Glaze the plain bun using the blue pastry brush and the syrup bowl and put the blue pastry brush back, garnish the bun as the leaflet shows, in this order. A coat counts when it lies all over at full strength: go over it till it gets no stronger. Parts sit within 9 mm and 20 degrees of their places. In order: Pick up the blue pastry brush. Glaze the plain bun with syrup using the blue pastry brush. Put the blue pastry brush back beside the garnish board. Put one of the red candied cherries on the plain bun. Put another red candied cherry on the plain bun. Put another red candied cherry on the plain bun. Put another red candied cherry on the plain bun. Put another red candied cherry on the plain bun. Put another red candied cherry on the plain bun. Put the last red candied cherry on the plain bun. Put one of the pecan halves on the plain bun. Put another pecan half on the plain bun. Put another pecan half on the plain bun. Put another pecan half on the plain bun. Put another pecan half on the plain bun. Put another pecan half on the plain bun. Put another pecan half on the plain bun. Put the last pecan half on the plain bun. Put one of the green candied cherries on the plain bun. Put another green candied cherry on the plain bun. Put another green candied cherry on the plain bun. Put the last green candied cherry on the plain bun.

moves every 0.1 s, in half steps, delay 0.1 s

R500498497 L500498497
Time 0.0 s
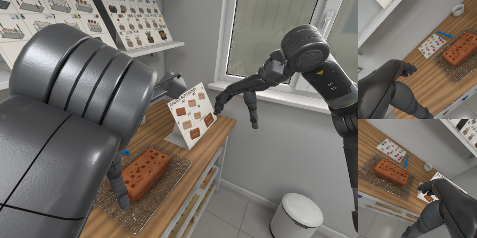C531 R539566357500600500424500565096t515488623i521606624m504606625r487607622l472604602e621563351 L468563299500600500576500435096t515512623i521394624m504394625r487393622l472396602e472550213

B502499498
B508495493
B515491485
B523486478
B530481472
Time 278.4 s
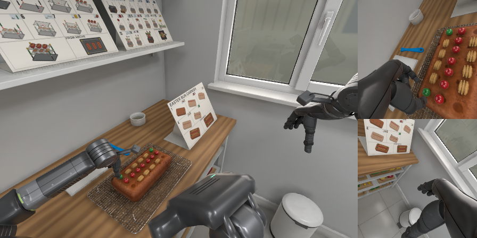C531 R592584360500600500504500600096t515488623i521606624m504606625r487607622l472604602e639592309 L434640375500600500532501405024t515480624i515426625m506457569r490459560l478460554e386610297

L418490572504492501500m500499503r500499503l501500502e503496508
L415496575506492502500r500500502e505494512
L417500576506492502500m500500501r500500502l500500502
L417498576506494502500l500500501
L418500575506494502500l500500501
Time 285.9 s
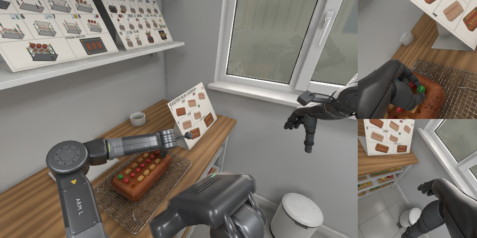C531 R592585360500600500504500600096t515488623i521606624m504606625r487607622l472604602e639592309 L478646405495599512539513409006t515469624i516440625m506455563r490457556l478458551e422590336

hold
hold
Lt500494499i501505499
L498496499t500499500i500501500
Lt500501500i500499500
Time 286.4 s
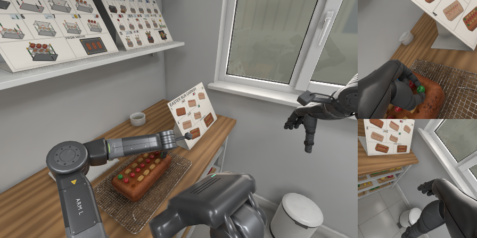C531 R592585360500600500504500600096t515488623i521606624m504606625r487607622l472604602e639592309 L478646405496599512540513409007t515469624i516440625m506455563r490457556l478458551e422591336

Lt500502500i499499500
L498494499t501502500i500498500
L497490497t501503500i500498500
L498476496t500508500i500490500m500502503r500502504l500501503e507486495
L493464496t500511500i500487500m500503505
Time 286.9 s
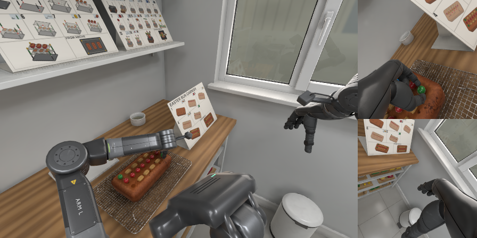C531 R592585360500600500504500600096t515488623i521606624m504606625r487607622l472604602e639592309 L478645405495599512540513409011t515472624i515437626m506455563r490457556l478458551e422590336

L465458491500498500500t500508500m500501507r500502507l501502506
L431460483497496500500t500504500m500500506
L405474476496494499500m500499506r500501504l500500503e435508450
L391490473497494497500r500500502l500500502e427520443
L389500473497494497500r500500502l500500502e426530439
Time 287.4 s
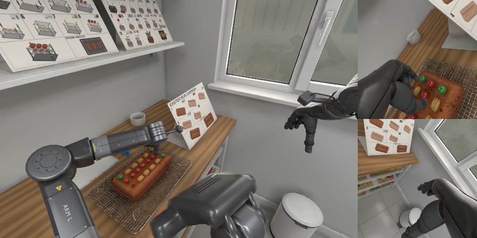C531 R592585360500600500504500600096t515488623i521606624m504606625r487607622l472604602e639592309 L465637403495599510542511410027t515482624i515424626m506457572r490460563l479461557e414589328

L386500474496494499500r500500502e433534440
L387498472497494500500e440534438
L387496472497494500500
L390498472496494499500
L389498473496494499500
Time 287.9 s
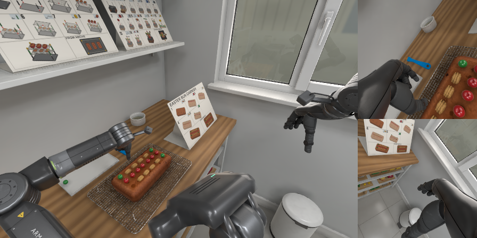C531 R592585360500600500504500600096t515488623i521606624m504606625r487607622l472604602e639592309 L436637396497600507547508412027t515483624i515424626m506457574r490460566l478461559e396598311

L390498475497494500500
L389498473497492500500
L390504472496492499500
L389510473497494497500
L391520473498494499500
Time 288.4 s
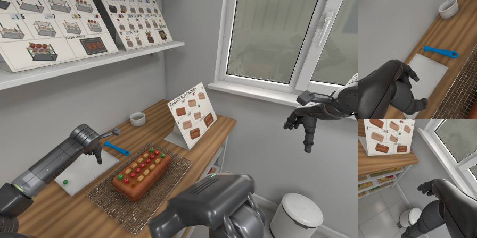C531 R592584360500600500504500600096t515488623i521606624m504606625r487607622l472604602e639592309 L406637389498600503552504415027t515483624i515424626m506457574r490460566l478461559e386611297

L394530473497494500500
L399542474497494500500
L405548476498494499500
L412558477498494499500
L422560481497496500500
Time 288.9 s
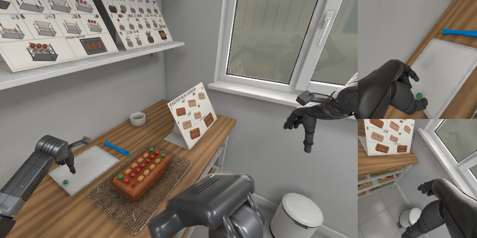C531 R592584360500600500504500600096t515488623i521606624m504606625r487607622l472604602e639592309 L378647383500600501556501417027t515482624i515424626m506457574r490460566l478461559e382622287

L449554486
L480538493500498500500
L495520496
hold
hold
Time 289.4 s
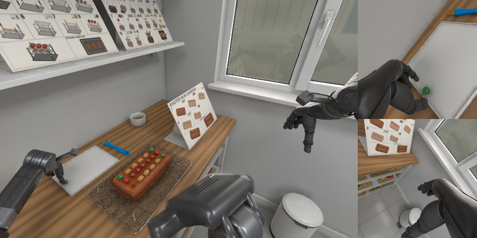C531 R592584360500600500504500600096t515488623i521606624m504606625r487607622l472604602e639592309 L366659380500600500558500419027t515482624i515424626m506457574r490460566l478461559e382627283

hold
hold
hold
L506496500
hold
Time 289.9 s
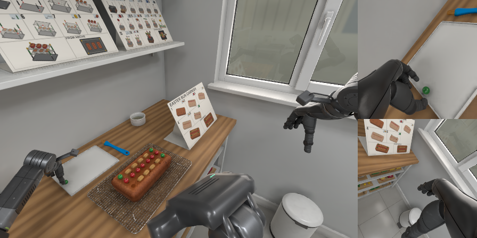C531 R592584360500600500504500600096t515488623i521606624m504606625r487607622l472604602e639592309 L366660380500600500558500419027t515482624i515424626m506457574r490460566l478461559e382627283

hold
hold
L501514498t500494500i500506500
L501532498502500501500t500489500i500511500
L501534498t500488500i500512500
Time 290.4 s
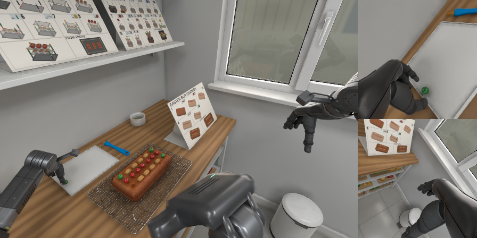C531 R592584360500600500504500600096t515488623i521606624m504606625r487607622l472604602e639592309 L367661380500600500558500419025t515481624i515425626m506457574r490460566l478461559e382627282

L501522498t500490500i500506500
L501508498t500497500i500505500
Lt500501500i500502500
Lt500497499i500506499r500500499
Lt500493498i501510497m500500497r500500497l501500498
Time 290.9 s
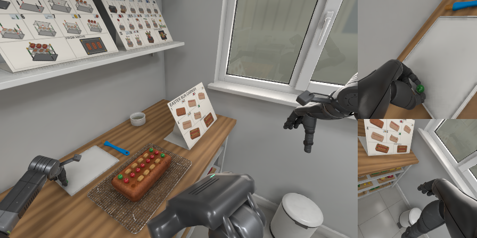C531 R592584360500600500504500600096t515488623i521606624m504606625r487607622l472604602e639592309 L367666380500600500558501419009t515470624i515436626m507457574r490460566l478461559e382628281

Lt501490497i502512496
Lm500500497r500500497l501500497
Lt501489497i501511497m500500497r500500497
L503494500i501510497m500500497r500500497l500500498
L503486500m500500497r500500497l500500498
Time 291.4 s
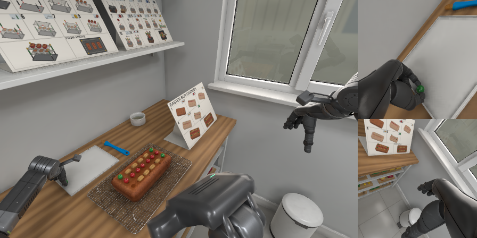C531 R592584360500600500504500600096t515488623i521606624m504606625r487607622l472604602e639592309 L367666380500600500558500419006t515469624i516440625m507457570r490460562l479460556e382628281

L503472500m500500497r500500497l500500498
L508448497500502500500
L521430494t502489497m500500497r500499498l500499498
L552426489500506500500
L580434484500508500500
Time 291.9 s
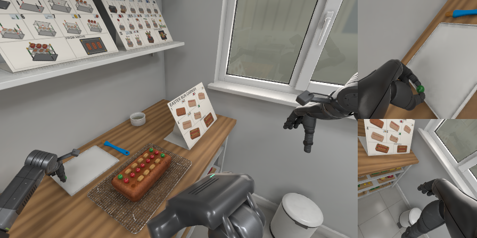C531 R592584360500600500504500600096t515488623i521606624m504606625r487607622l472604602e639592309 L369657380500600500558500418006t515469624i516440625m507456566r491460558l479460553e382626282

L593440480500508500500m500499498r499499499l500499498
L598444481500510500500
L601450481499510502500
L603458478497510500500r500499499
L606466477498510499500
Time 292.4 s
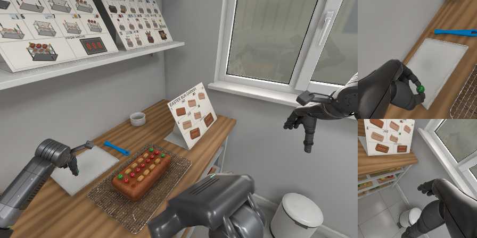C531 R592584360500600500504500600096t515488623i521606624m504606625r487607622l472604602e639592309 L392642375499600501551501414006t515469624i516440625m507455563r490459557l478459551e382624284

Re500502500 L608474479498512499500e504470520
L609482477498512499500e506466521
L609488477498512499500e507462522
L612496477498512499500
L609498477500510500500
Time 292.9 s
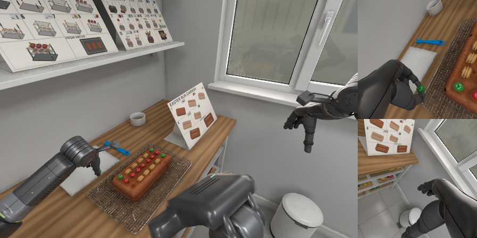C531 R592584360500600500504500600096t515488623i521606624m504606625r487607622l472604602e639592309 L420636370499600500542501409006t515469624i516440625m507455563r490458556l478459551e383616290

L609498477501510498500
L606500477500512497500
L593510480498510499500e524452539
L574522484498508499500
L542524491
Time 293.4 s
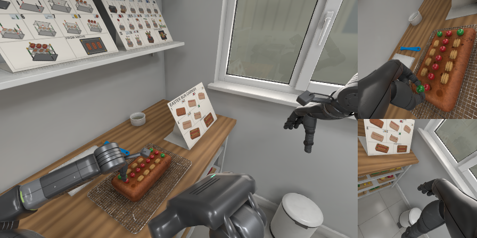C531 R592585360500600500504500600096t515488623i521606624m504606625r487607622l472604602e639592309 L447637364499600500533501406006t515469624i516440625m507455563r490458556l478459551e389605300

L515524495
L503514497
L500504497
hold
hold
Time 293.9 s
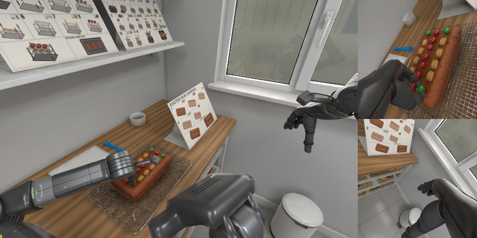C531 R592584360500600500504500600096t515488623i521606624m504606625r487607622l472604602e639592309 L453642363500600500532500405006t515469624i516440625m507455563r490458556l478459551e390603303

hold
hold
L498500499
hold
L498498499
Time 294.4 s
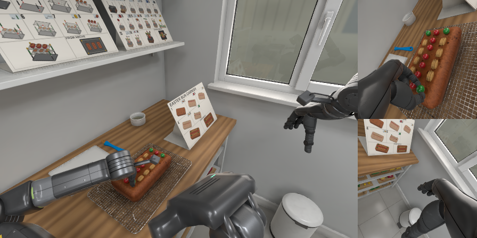C531 R592585360500600500504500600096t515488623i521606624m504606625r487607622l472604602e639592309 L453642363500600500532500405006t515469624i516440625m507455563r490458556l478459551e390603303

hold
hold
hold
L498508499
L498518499
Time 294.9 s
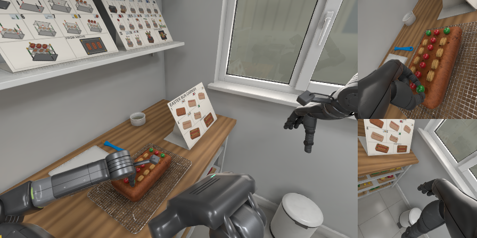C531 R592585360500600500504500600096t515488623i521606624m504606625r487607622l472604602e639592309 L452642363500600500532500405006t515469624i516440625m507455563r490458556l478459551e390603303

L498520499
L500512500
L501506498
hold
L500498497
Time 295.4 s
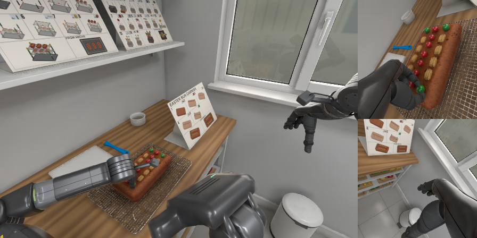C531 R592585360500600500504500600096t515488623i521606624m504606625r487607622l472604602e639592309 L452647363500600500532500405006t515469624i516440625m507455563r490458556l478459551e390605303

hold
hold
L501496498t501494499i501505499
Lt501500500i500501500
L500496497t500501500i500499500
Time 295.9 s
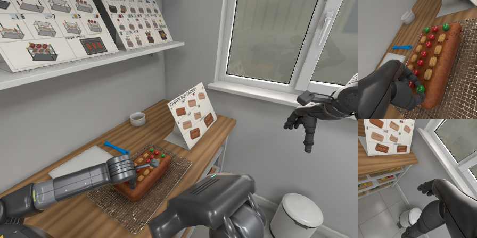C531 R592585360500600500504500600096t515488623i521606624m504606625r487607622l472604602e639592309 L452646363500600500532500405007t515469624i516440625m507455563r490458556l478459551e390605303

L500496497t500502500i500499500
L500494497t500502500i500498500
L500490500t500502500i500497500
L500478500t500508500i500491500m500500503r500500503l500500502
L497466497t500511500i500487500m500500505r500501504l500501503
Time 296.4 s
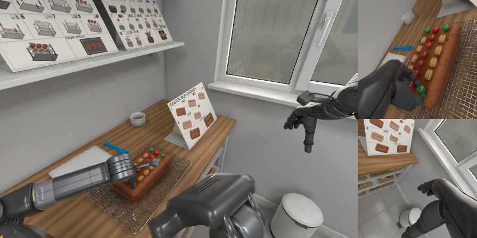C531 R592585360500600500504500600096t515488623i521606624m504606625r487607622l472604602e639592309 L452645363500600500532500405011t515472624i516437626m507455563r490458556l478459551e390605303

L480446496t500509500m500500506r500502508l501502506
L457436495500496500500m499500506r500501506l500501503
L426448495500494500500m499500505
L406470493500492500500m500501504r500500502l500500502
L393482493500490500500m500501503r500500502
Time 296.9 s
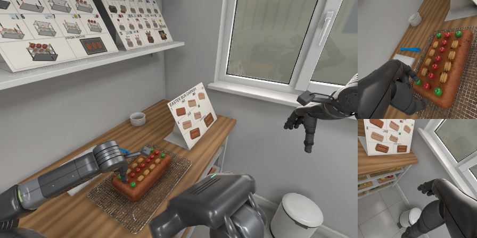C531 R592585360500600500504500600096t515488623i521606624m504606625r487607622l472604602e639592309 L444633363500600500534500406028t515483624i515424626m506456571r490460564l478460556e387606298

L392484492500490500500
L393484493500492500500l500500502
L393482493502492501500
L395484494500490503500
L396484493500490503500l501501501
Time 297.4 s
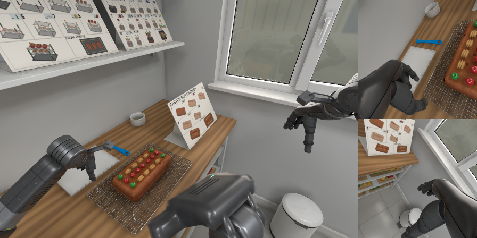C531 R592584360500600500504500600096t515488623i521606624m504606625r487607622l472604602e639592309 L415629361501600500541500409028t515483624i516424626m506457574r490460566l478460559e382621285

L399484492499492502500
L406484493500492500500
L427488496
L456492496502496501500
L480494499
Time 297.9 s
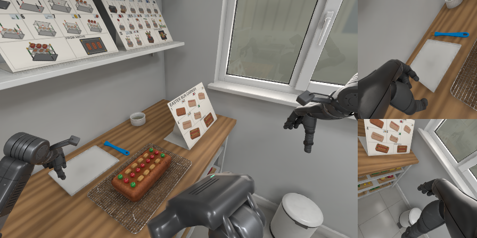C531 R592584360500600500504500600096t515488623i521606624m504606625r487607622l472604602e639592309 L390626360501600500547499412028t515483624i516424626m506457574r490460566l479461560e382626280

L496496499
hold
hold
hold
hold
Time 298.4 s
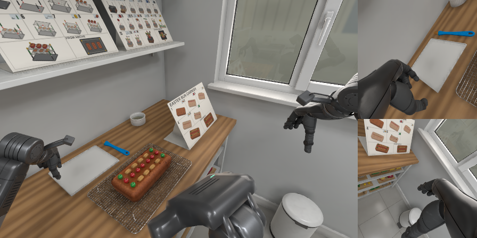C531 R592584360500600500504500600096t515488623i521606624m504606625r487607622l472604602e639592309 L387625360500600500548500412028t515483624i516424626m506457574r490460566l479461560e382626280

L504496498
hold
hold
hold
hold
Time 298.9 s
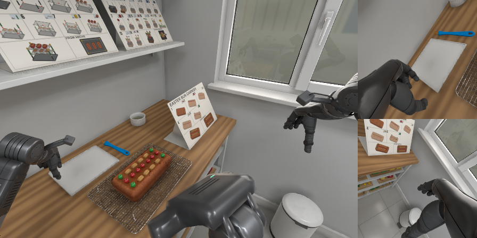C531 R592584360500600500504500600096t515488623i521606624m504606625r487607622l472604602e639592309 L387625360500600500548500412028t515483624i516424626m506457574r490460566l479461560e382626280

hold
hold
hold
hold
hold
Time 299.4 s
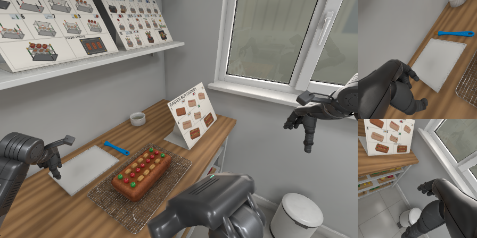C531 R592584360500600500504500600096t515488623i521606624m504606625r487607622l472604602e639592309 L387625360500600500548500412028t515483624i516424626m506457574r490460566l479461560e382626280

hold
hold
hold
hold
hold
